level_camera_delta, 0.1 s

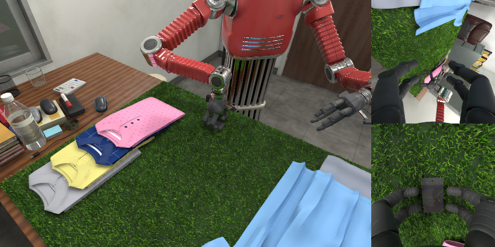R 132 690 769, 0 100 0, -58 0 -82, 48, tips 18 -32 131, 18 32 131, -18 32 131, -18 -32 131. L 478 542 614, -85 47 -24, -30 -81 -50, 60, tips 18 38 147, 18 -38 147, -18 -38 147, -18 38 147. Camera 692, 0 67 74, 100 0 0

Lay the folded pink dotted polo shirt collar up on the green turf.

R500503500500500500501t500500500i500501500m500501500r500499500 L500500500500500500501t500500500i500500500m500500500r500500500
